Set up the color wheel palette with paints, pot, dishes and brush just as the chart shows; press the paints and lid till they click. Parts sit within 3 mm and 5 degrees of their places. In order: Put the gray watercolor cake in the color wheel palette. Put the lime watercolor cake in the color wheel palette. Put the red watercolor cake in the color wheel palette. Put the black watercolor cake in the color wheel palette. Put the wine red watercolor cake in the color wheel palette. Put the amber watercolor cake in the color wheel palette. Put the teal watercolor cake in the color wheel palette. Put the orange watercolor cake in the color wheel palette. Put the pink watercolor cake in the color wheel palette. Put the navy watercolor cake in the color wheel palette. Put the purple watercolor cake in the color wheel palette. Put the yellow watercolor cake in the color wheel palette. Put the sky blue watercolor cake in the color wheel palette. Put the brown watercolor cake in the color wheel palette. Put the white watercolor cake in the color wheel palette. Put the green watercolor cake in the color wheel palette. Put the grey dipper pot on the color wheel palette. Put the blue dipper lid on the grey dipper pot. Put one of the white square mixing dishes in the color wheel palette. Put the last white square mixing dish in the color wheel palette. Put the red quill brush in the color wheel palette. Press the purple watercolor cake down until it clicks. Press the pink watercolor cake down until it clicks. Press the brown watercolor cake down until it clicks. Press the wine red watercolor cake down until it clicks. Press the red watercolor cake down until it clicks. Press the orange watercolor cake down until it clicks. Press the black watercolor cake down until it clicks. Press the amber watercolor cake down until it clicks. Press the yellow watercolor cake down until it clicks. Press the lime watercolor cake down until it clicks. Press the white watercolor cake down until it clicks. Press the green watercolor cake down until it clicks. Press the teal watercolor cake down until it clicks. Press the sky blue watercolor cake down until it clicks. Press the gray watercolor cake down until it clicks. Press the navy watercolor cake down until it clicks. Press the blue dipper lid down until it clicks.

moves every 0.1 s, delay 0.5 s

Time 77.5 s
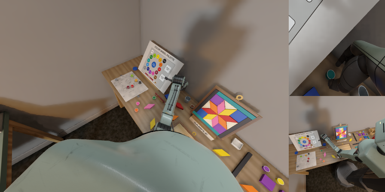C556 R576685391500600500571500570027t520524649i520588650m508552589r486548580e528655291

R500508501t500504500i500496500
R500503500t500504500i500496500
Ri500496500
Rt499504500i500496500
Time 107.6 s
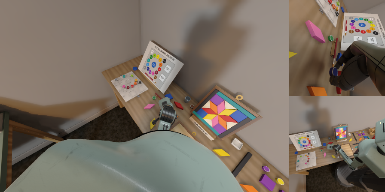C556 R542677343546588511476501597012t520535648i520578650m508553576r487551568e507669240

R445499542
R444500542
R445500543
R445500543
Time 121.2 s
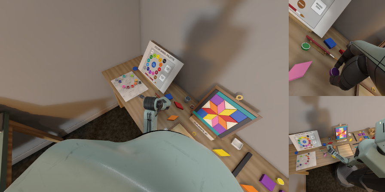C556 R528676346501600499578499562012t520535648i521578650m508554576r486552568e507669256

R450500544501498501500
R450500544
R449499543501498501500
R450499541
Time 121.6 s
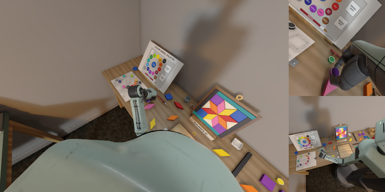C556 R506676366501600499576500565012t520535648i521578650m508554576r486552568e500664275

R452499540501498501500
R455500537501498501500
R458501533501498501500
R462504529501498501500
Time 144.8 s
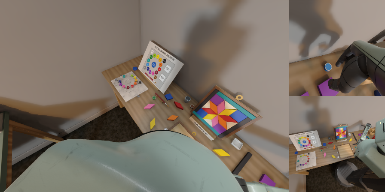C556 R699678215498600501594502466027t520525648i520588650m508552589r487548579e586633233

hold
hold
hold
hold
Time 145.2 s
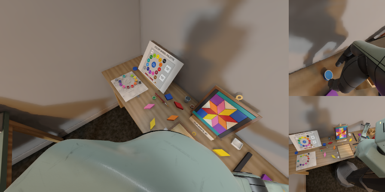C556 R707684215499600500591501457027t520525648i520588650m508552589r487548579e592624234

hold
R500500501
hold
hold
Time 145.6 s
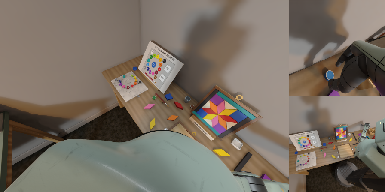C556 R707684215500600500590500457027t520525648i520588650m508552589r487548579e592625234

R499509502t500501500i500499500
R498517504t500504500i500495500
R498516503
R499509501t500504500i500495500
Rt500503500i501495500
Rt500503500i501495500
Rt499503500i500494500
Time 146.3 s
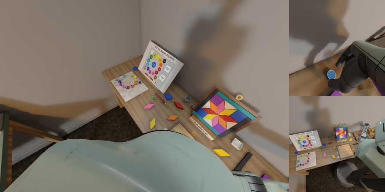C556 R706688216500600500591500457025t520526648i520587650m508552589r487548579e592625234

Rt500503500i500495500
Rt500504500i500494500
Rt500501500i501493500
R500500500t500504499i501493498m500500499
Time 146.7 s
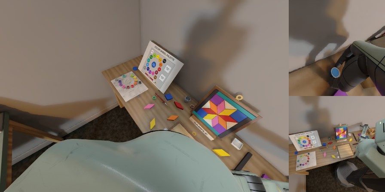C556 R706691216500600500591500457019t520530648i520582650m508552589r487548579e592625234

R500495500t501510497i502489496m500500496r500500497
R499487500500499501500t501516496i502486495r500500496
R494479500500498500500m500500496
R487475499500496500500i502486496m500500496r500500497
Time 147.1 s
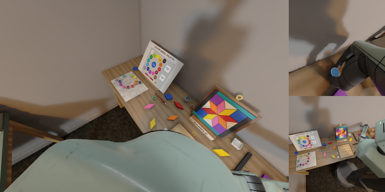C556 R706690216501600500591499457014t519532649i520578651m508552589r487548579e592625234

R479478499500494501500t502515496m500500496r500500497
R473483498500491501500m500500496r500500497
R467489499500489500500m500500496r500501497
R462493500501488500500m500500496r500501497
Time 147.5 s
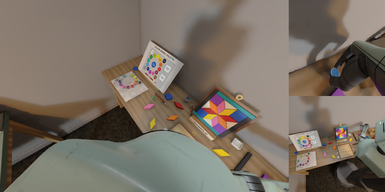C556 R705685216500600500591500459013t519533648i521576650m508552586r487548576e590627234

R458496500501487501500
R458499501500486501500m500501497r500501497
R460500502500486502500
R466501502500488502500
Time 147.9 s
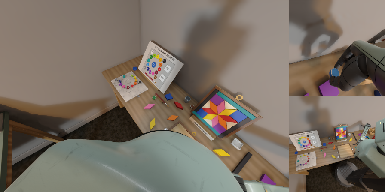C556 R694677216501600499596499470013t519533648i521576650m508553580r487549572e580639233

R474500502501491501500r500502499
R485500501501495501500
hold
Rt502512497i502488497r500500499
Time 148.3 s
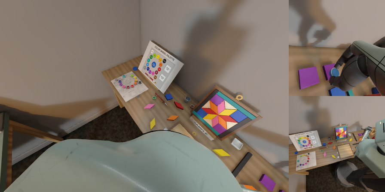C556 R676676217501600499600499490013t520533648i521576650m508554577r487550569e566650231

Rt501508498i500493498m500501499
R498500500500499501500t501506499i500494499
R487500502500495500500m500500501r500500501
R474500504500491500500
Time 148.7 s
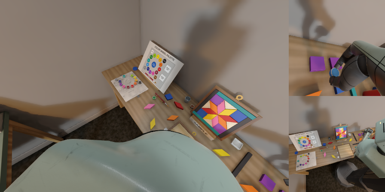C556 R669676217501600500600499499013t520533648i521576650m508554576r487552568e562653231

R461500507500487500500t501507499i501492498
R452500510500483500500t501508498i501491497
R446500515501480501500t501510498i502489497m500500499
R443500519501479501500t501512497i502488497r500500499
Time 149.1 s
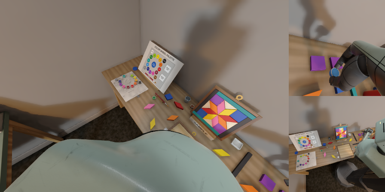C556 R666676218500600500600500502014t520533648i520577650m508554576r487552567e560654231

R442501523500478501500t501514497i502487497
R443501526500478502500t501515496i502486496
R445500531501478502500
R446500535501478502500
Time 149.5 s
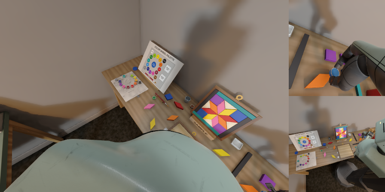C556 R647676222501600500597499526014t520533648i521577650m508554577r487552568e547661232

R448500540501479502500i502485496
R450500543501480501500
R452501547501480501500
R453501550501481502500
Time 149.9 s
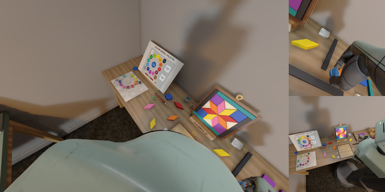C556 R625676232501600499585499552013t520533648i521577650m508554576r487552567e535665235

R455500552501483502500
R457500553501484501500
R460500550501486501500
R464500547501488501500
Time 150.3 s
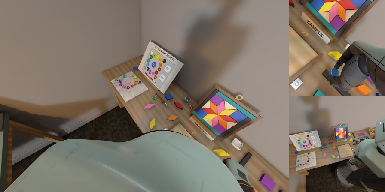C556 R603676250501600499565500576013t520534648i521577650m508554576r487552567e520669240

R467500544502490501500
R469500540502491501500
R470500539502491500500
R471500538501492500500
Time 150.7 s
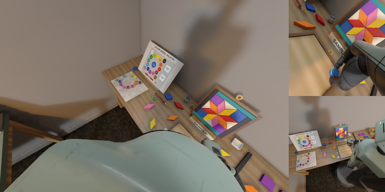C556 R581676275500600499542501591013t520534648i521577650m508554576r487552567e504669243

R471500537501493501500
R471500537502493501500
R470499537502494500500
R469499536502494500500
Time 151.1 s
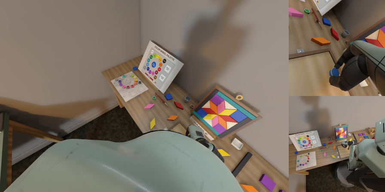C556 R567676294500600499528501596013t520534648i521577650m508554576r487552567e498669240

R470499536502494501500
R469500537501494501500
R467500537501494501500
R466500537501494501500
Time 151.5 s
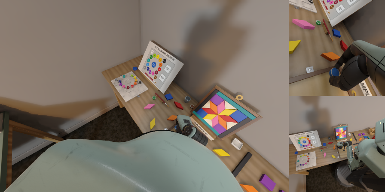C556 R555677310500600499518501598013t520534648i521577650m508554576r487552567e499669236

R463500539501493500500
R460500542502493500500
R457499544502493501500
R453499547501492501500
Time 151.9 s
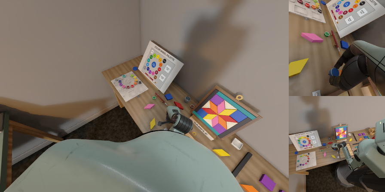C556 R541677325500600499509501600013t520534648i521577650m508554576r487552567e504669238

R451499549501491501500
R449500550501491501500
R449499550501491501500
R449499550502491501500
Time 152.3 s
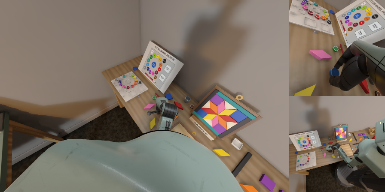C556 R526677341501600499500501600013t520534648i521577650m508554576r487552567e508669244

R450499551502491501500
R450499551501491501500
R451499552501491501500
R452499553502490501500
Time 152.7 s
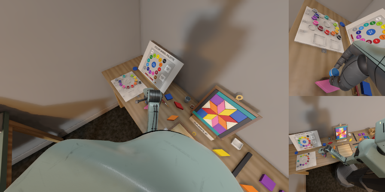C556 R502677365501600499485502599013t520534648i521577650m508554576r487552567e509667265

R454499552502490501500
R458498549502491501500
R462498546502491501500
R467499541502492501500
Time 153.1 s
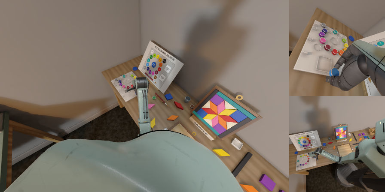C556 R484677384501600498473502596013t520534648i521577650m508554576r487552567e505662280

R472499537502493501500
R474499535502493501500
R477501530502494501500
R482505525501495501500
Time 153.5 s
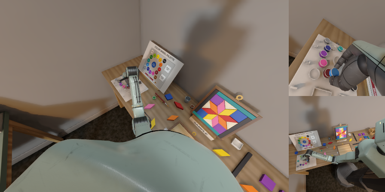C556 R463677409501600499458502591013t520534648i521577650m508554576r487552567e496648305

R485507523501496501500
R486507522502496501500t500513497i503484495
R488513518502497501500
R492518513501498500500
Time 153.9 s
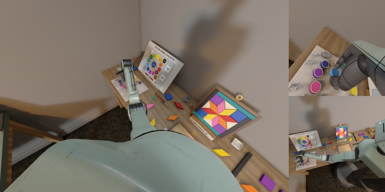C556 R453677422501600499449501586013t520534648i521577650m508554576r487552567e492638315

R495515506
R498508502
Rt501512497i501488497
Rt501508498i500493498
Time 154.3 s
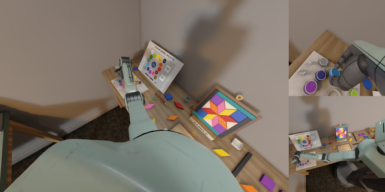C556 R446681432500600499444501583013t520533648i521577650m508554576r487552567e488625325

Rt501506499i500494499
Ri501494498r500500501
R500501500t501505499i501495499
R500503500t500502500i500498500r500499500
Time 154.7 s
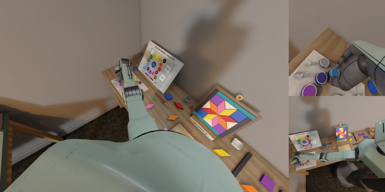C556 R445686434500600499443501582013t519533648i521576650m508554576r487552567e487618330

R500504500t499500500i499500500r500500499
R500503500t500499500i499500500
Ri500501500
Rt500499500
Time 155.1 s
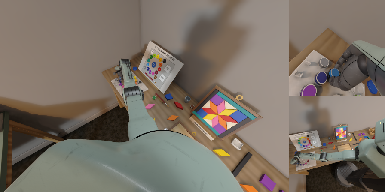C556 R445687434500600500443500582014t519532649i521577650m508554576r487552568e487618330

R500499500t500497500i500503500
R500492500t500493499i499508499m500499503r500499504
R501483499t500493500i499509499m500500505r500497507
R507478496500502500500t500496500m500501508r500497508
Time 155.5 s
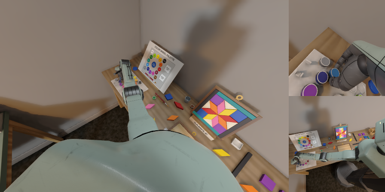C556 R445688434500600500443500582016t519531649i520578651m508554576r486552567e487617330

R512477493501505499500t501499500m500500507r500498508
R517480489501507499500m500500507
R523485486500508498500m500498505r500500504
R527490484500509498500i500499500m500499504
